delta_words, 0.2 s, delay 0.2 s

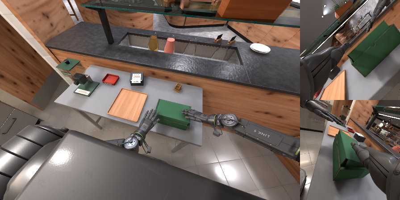R 257 601 233, -31 95 -6, -65 -16 74, 24, tips 47 87 63, 23 120 82, 4 129 85, -15 122 82, -33 103 71. L 9 601 230, 25 85 47, -41 53 -74, 24, tips 47 -87 63, 22 -118 85, 4 -129 86, -15 -122 82, -34 -103 72. Base. Head 17 56. Camera 1502, 0 83 56, 100 0 0

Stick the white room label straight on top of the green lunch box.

R right 2 down 42 near 17 tipaway 14 ccw 1 tipright 4 close 1t500500500i500500500r500500500l500500500 L left 35 up 38 away 52 tipaway 4 ccw 9 tipright 2 close 1t500500500i500498497m500500499r500501500l501501501 B500500500
